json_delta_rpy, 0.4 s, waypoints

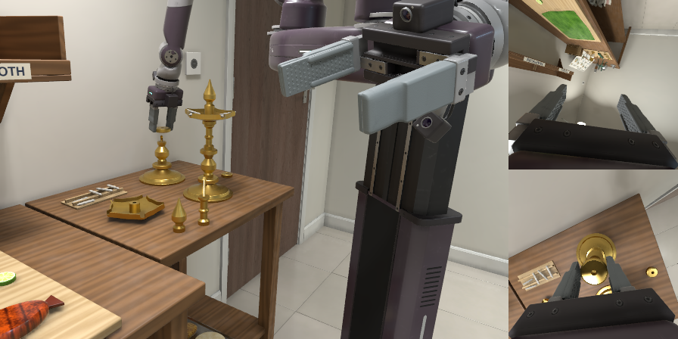R 332 -546 170, 11 -21 -97, -90 -43 -1, 48. L 294 427 376, 94 13 -31, -18 98 -13, 94. Base. Camera 447 713 403, -31 -91 -28, -95 30 5

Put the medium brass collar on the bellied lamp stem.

{"right": {"position": {"x": 2.3, "y": -7.1, "z": -13.4}, "rotation": {"roll": -0.2, "pitch": -0.1, "yaw": 0.0}, "grip": 0.40}, "left": {"position": {"x": -0.9, "y": 0.4, "z": 0.3}}, "base": {"forward": -0.4, "left": -0.2, "turn_left": 0.0}}
